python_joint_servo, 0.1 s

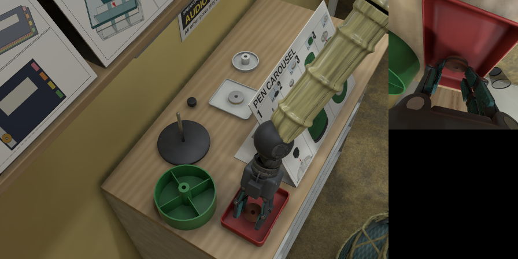R joints 147 -11 47 110 0 -23 133, 524 307 43, 0 39 -92, -100 0 0, 47. Torso joints 430. Camera 343 685 1001, 38 -44 -81, -83 -55 -9
arm.servo_j([2.571, -0.200, 0.823, 1.918, 0.007, -0.400, 2.329])
arm.gripper.move(0.047)
torso.move(0.430)

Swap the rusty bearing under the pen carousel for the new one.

arm.servo_j([2.572, -0.200, 0.823, 1.916, 0.008, -0.404, 2.329])
arm.gripper.move(0.036)
